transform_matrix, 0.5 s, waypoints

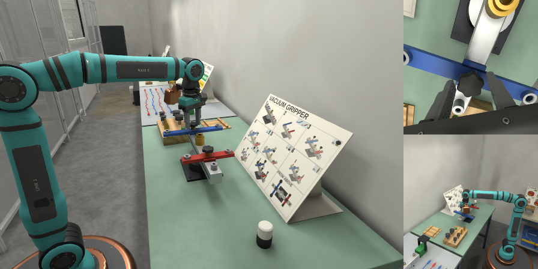R 628 -67 149, 1 0 -100, -99 -15 -1, 50. Camera 89 -813 513, 56 72 -41, 78 -62 -2
matrix: 0.147 -0.989 0.007 0.628 -0.989 -0.147 0.000 -0.067 0.001 -0.007 -1.000 0.149; gripper: 0.050

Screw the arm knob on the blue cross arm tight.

matrix: 0.639 -0.769 0.000 0.629 -0.769 -0.639 0.002 -0.068 -0.002 -0.002 -1.000 0.149
